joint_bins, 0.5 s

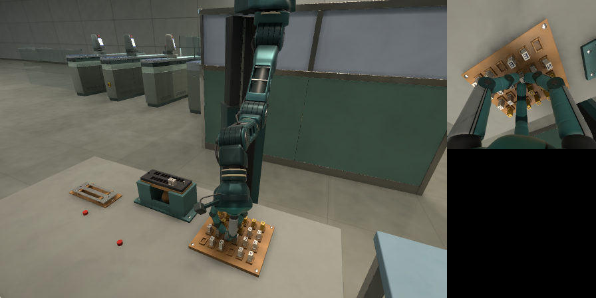R joints 37 38 62 13 -64 154, 539 -332 40, -5 -5 -100, -97 24 4, 9, tips 0 -13 152, 12 7 152, -10 6 153. Torso joints 723. Base. Camera 938 -493 486, -85 30 -43, 33 94 2

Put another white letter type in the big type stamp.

133 129 156 128 99 130 0 128 128 128 128 128 128 128 128 128 128 128 128 128
